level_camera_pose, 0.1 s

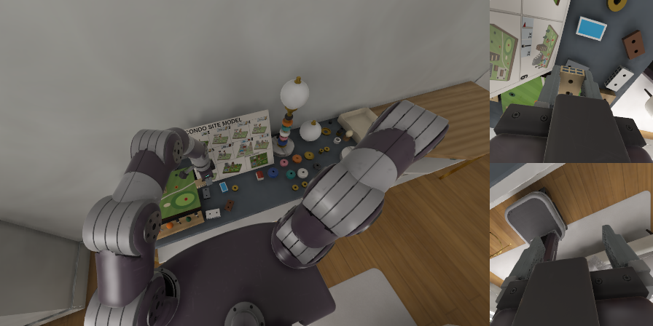R 298 735 246, 0 100 1, 100 0 9, 94. L -174 770 424, 1 100 1, 45 0 -89, 35. Base. Camera 874, 0 83 55, 100 0 0
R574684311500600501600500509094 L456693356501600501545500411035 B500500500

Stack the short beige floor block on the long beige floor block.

L441691359500600501573501432000
